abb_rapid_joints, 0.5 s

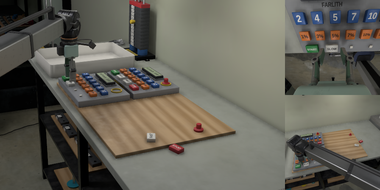R joints -46 93 210 210 0 -93 48, 655 636 80, 0 0 -100, -3 -100 0, 48. Torso joints 617. Base. Camera 169 -889 618, 44 82 -36, 89 -46 3
MoveAbsJ [-46.4,93.3,209.5,209.6,0.1,-93.2,48.2], vmax, fine, tool0;
g_MoveTo 47.8;
Set_torso [616.6];
Set_base [0.0,0.0,0.0];

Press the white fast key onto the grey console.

MoveAbsJ [-40.3,94.0,179.9,180.0,0.1,-93.9,29.0], vmax, fine, tool0;
g_MoveTo 42.8;
Set_base [0.0,-0.2,0.0];
